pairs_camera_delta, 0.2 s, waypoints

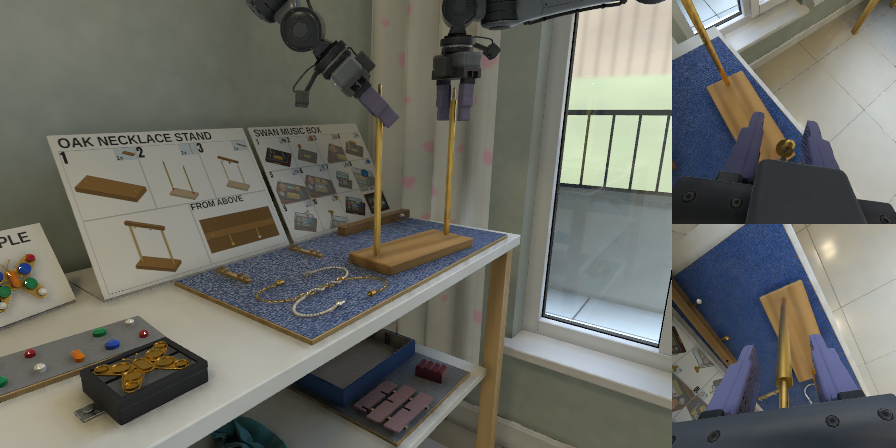R 250 -232 985, 0 97 24, 51 21 -84, 50. L 93 -192 836, 71 67 21, 3 26 -96, 40. Base. Camera 1108, 0 -97 -24

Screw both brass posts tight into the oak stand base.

R: position x=+0 y=+0 z=+0 rotation rx=+0.0 ry=+0.0 rz=-0.1 | L: position x=-2 y=+1 z=+0 rotation rx=+0.0 ry=-0.9 rz=+8.8 | base forward=+0 left=+0 turn_left=+0.0
